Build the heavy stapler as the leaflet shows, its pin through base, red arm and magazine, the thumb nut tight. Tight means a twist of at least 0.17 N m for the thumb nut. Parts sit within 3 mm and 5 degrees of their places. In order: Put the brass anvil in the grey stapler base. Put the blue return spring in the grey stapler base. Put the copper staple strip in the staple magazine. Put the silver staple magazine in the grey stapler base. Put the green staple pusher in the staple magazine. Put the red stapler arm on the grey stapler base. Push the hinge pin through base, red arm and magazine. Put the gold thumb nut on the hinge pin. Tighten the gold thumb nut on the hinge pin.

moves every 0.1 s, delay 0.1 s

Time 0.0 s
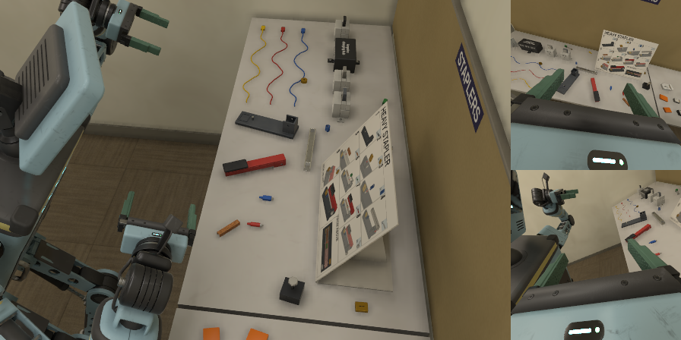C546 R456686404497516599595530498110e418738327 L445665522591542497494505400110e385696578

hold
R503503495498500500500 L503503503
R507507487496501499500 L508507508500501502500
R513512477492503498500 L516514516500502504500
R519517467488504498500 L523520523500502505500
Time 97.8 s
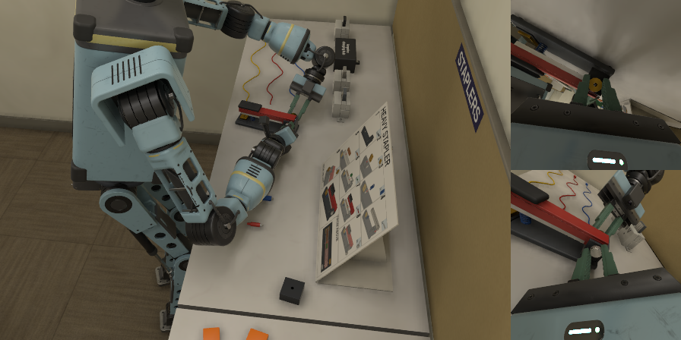C546 R528760547534526590577437489020e475738429 L533762559456565438590526464022e487699609

R499500500518514549500 L501500500488500470500e469505543
R499500500519515550500 L501500500488500469500
R499500500519515550500 L501499501488500469500
R499500500518514547500 L501499501489500471500
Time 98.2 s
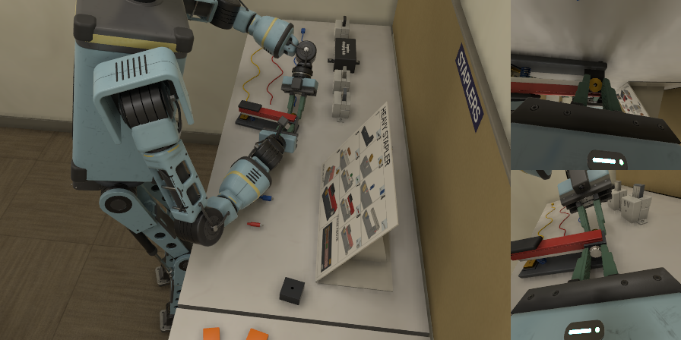C546 R528760547534526590593506464020e465743435 L534762558484566426591481464022e474701626

R499500500513511536500 L501499501491500476500
R499500500508507521514 L500499501494500483512
R499500500501502505500 L499500501498500495500
R499500500495497490500 L499500501503500507500
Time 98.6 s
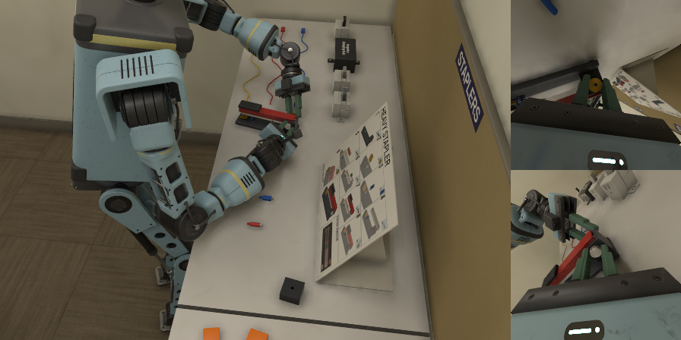C546 R528760547534526590570558457021e456746442 L534762558506556418578446469022e463707632

R500500500491493475500 L500499500507501516500
R501501500488491467500e521493482 L499501500509501521500
R501501499486490464500 L499501500509500523500
R500500500486490463500 L498500501509500524500
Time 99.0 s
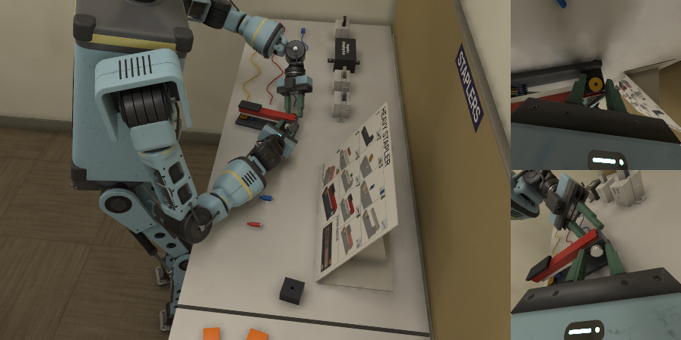C546 R528760547534526590587528459034e461745438 L534762559494563423587466465034e470703630

R500499500486490463500 L499499501510500524500
R501500500486489463500 L499500500510500524500
R501500500486489463500 L499501500509500524500
R500500500487490465500 L499501500509501523500
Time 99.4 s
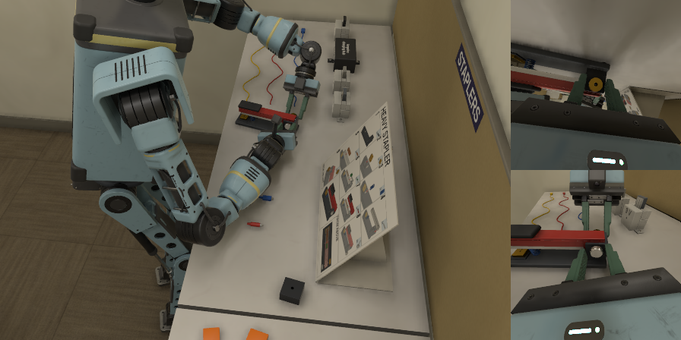C546 R528760547535526590591468474034e470741432 L533762559470567432593504463034e481699619

R500499500490492472500 L499500500508501519500
R500500500493495482466 L499499500505500512466
R500500500499499498500 L499500501500500500500
R499501500505503513500 L500501501496500489500
